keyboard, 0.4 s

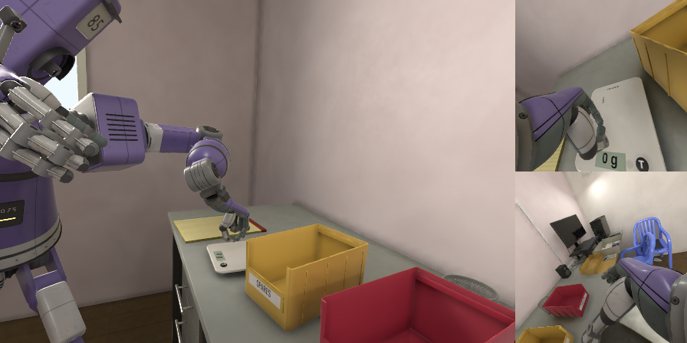R -192 19 304, 74 57 36, 41 5 -91, 96, tips 15 -12 123, 21 106 124, 4 106 125, -13 107 122. L -48 298 700, 0 100 0, -68 0 -73, 0, tips 18 -35 106, 19 -53 108, 6 -44 70, -10 -41 62. Camera 352, 1 14 99, 100 -5 0

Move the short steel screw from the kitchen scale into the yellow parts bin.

L> d5 r8 s5 e2
